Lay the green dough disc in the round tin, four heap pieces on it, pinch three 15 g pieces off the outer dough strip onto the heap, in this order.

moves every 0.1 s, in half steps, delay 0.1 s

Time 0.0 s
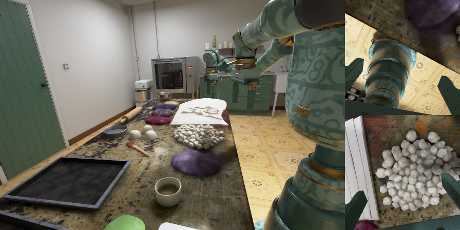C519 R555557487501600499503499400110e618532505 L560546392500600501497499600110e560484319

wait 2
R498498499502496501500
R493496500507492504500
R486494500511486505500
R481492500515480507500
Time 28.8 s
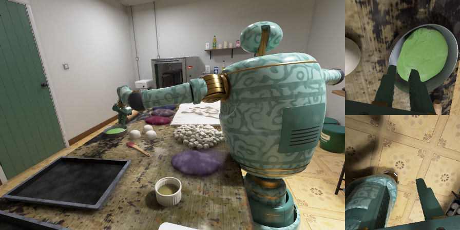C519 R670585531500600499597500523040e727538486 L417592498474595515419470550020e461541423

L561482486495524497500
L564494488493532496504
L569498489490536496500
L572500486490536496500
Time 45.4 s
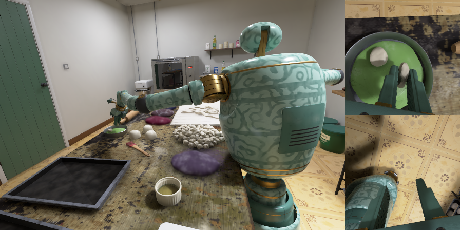C519 R670585531500600499597500523040e727538486 L399604514459588524551500586014e466553444

L493542507501500503524
L498522503
hold
L500500500
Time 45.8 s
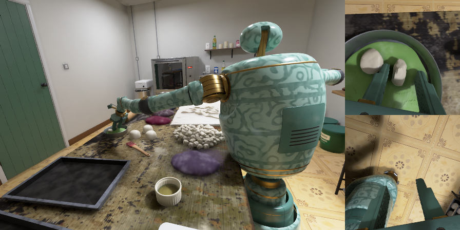C519 R670585531500600499597500523040e727538486 L397610515458588524551500586038e468555447

hold
hold
L510468495
L522434488
L538420477e474462432
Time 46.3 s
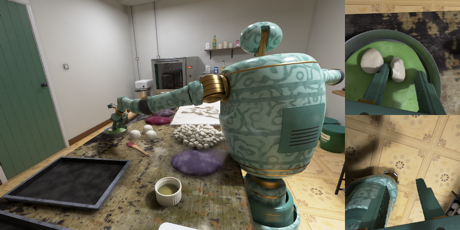C519 R670585531500600499597500523040e727538486 L399605515458587524551500586038e466553442

L553422472
L573442475498498496500
L589464478496494491500
L602486484494494487500
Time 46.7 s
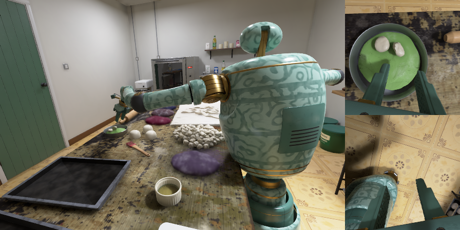C519 R670585531500600499597500523040e727538486 L415590509460589523549500587038e462545428

L610498486493492484500
L613504489493492484500
L612504490493492484503
L612504490493492484500
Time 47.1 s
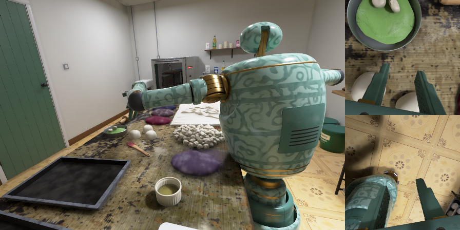C519 R670585531500600499597500523040e727538486 L436590507467593518545499589038e462543424

L615504490493492484500
L615504490493492484500
L614504491493492484500
L614502491493492484500
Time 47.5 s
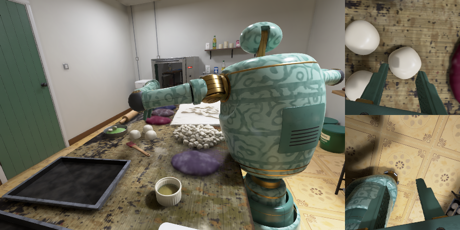C519 R670585531500600499597500523040e727538486 L461591504476596512539498592041e462544427

L612502490493492484500
L615504490493492484500
L615504490493492484500
L616502492493492484500
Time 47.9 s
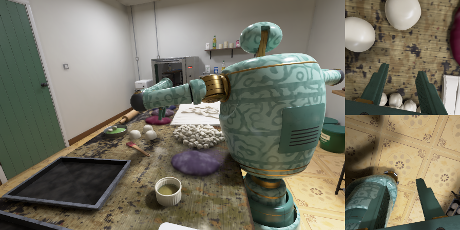C519 R670585531500600499597500523040e727538486 L485592502486599506533499594041e463547434

L614502491493492484503
L615502490493492484500
L608502490495494485500
L568500493496496491500
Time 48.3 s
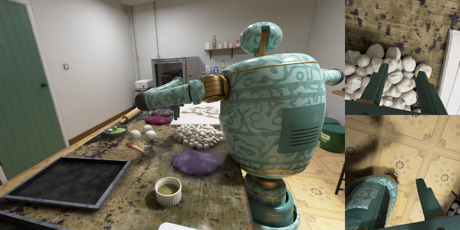C519 R670585531500600499597500523040e727538486 L510592500497600501528500596041e466549446

L523498498498498496503
hold
hold
hold
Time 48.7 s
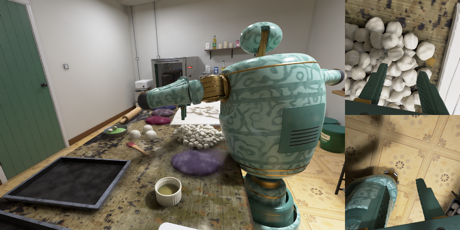C519 R670585531500600499597500523040e727538486 L516592500500600500526500596044e466549448

hold
L507528500
L514554500
L512556500
L506546499
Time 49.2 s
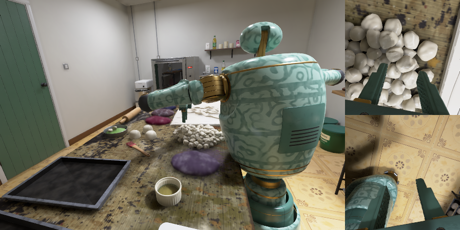C519 R670585531500600499597500523040e727538486 L517600500500600500526501596044e468554448

L504540498
L501534498
L500520500
L498508499500500500497
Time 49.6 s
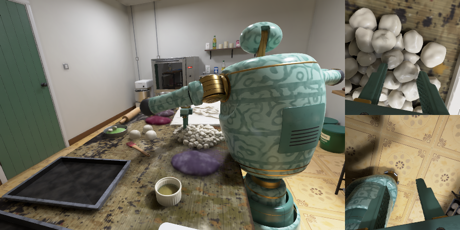C519 R670585531500600499597500523040e727538486 L518608500500600500526500596044e469557447

hold
L500502500501502498472
hold
L501502498500500500493
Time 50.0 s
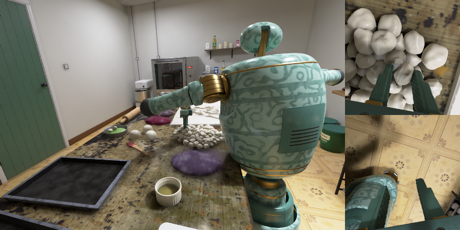C519 R670585531500600499597500523040e727538486 L518608500500600500527500596019e468557447

hold
L500498500
L500480500
L500462500
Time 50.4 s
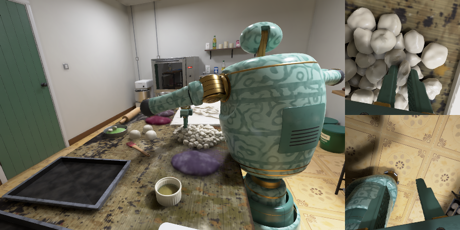C519 R670585531500600499597500523040e727538486 L518607500500600499527501596016e468556447

L500452500502500501490
L500448500
L500452500500500500506
L500472500
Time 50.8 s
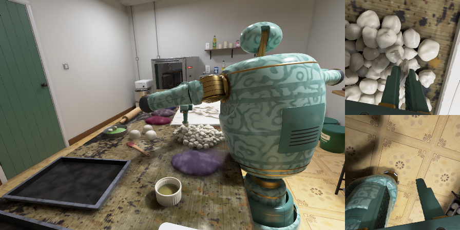C519 R670585531500600499597500523040e727538486 L518597500499600500527500596014e467550449

L501490498498500499497
hold
hold
L500488500
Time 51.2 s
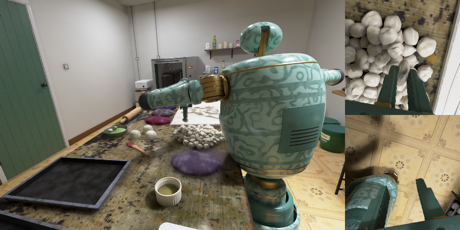C519 R670585531500600499597500523040e727538486 L518595500500600500527500596015e467550449

L500480500
L500484500
hold
hold
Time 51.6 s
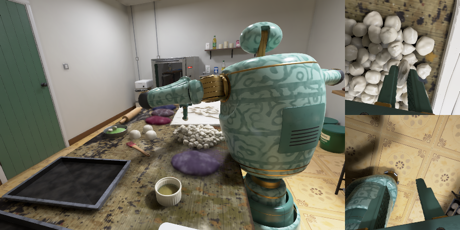C519 R670585531500600499597500523040e727538486 L518592500500600500527500596015e467548450

hold
L457500501502502504500
L411498503504506509500
L392498503505508510500
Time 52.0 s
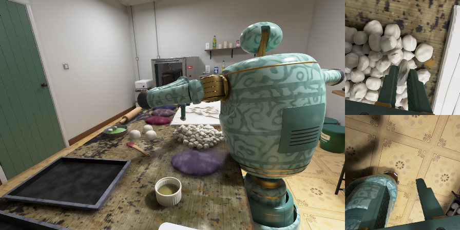C519 R670585531500600499597500523040e727538486 L509592501497600501529500596015e465547444

L393498506505508510500
L395498505504506512500
L395498505504506512500
L394498504504508512500
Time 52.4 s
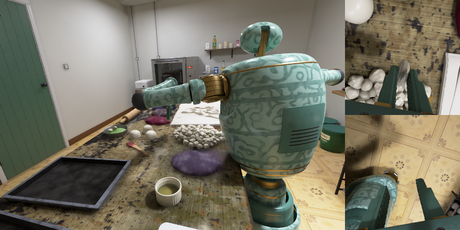C519 R670585531500600499597500523040e727538486 L485592502489599505534499594015e462545433

L395496505504508512500
L394496507504508512500
L395498505504508512500
L393498506504508512500
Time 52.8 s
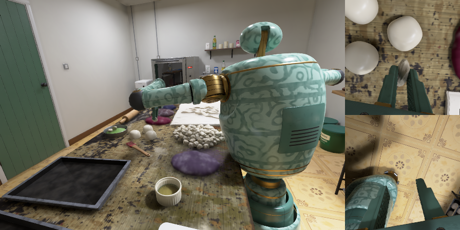C519 R670585531500600499597500523040e727538486 L462592504482598509540499592015e462543427

L395498505505506510500
L397496506507506511500
L397496506506508513500
L394498507504508512500
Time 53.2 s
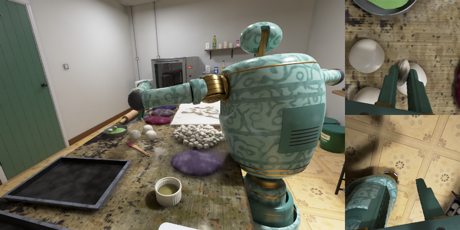C519 R670585531500600500597500523040e727538486 L439591505474596514545499589015e462543425

L396498508505508510500
L400502508507508511500
L405510509506508513500
L423530513
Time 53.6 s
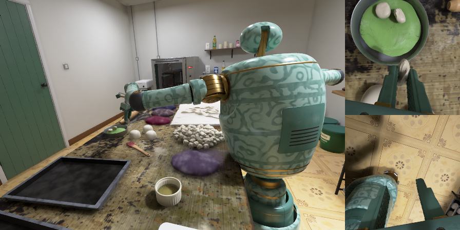C519 R670585531500600500597500523040e727538486 L416592506468593519550500586015e462545429

L443550516
L461560518
L474560515
L486552510
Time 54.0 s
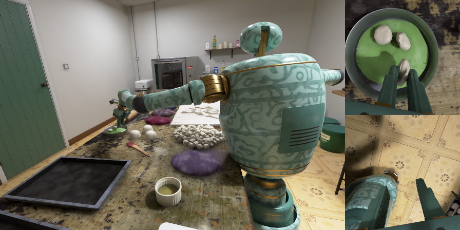C519 R670585531500600499597500523040e727538486 L406604510467592519551500586015e464551438

L496540507502500501523
L500522504
L501508503
hold
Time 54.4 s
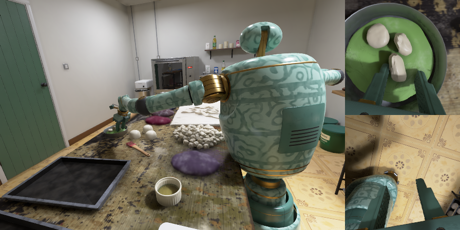C519 R670585531500600499597500523040e727538486 L405610511466592520551500586038e465553440

hold
hold
L510470495
L522438488
L533424478
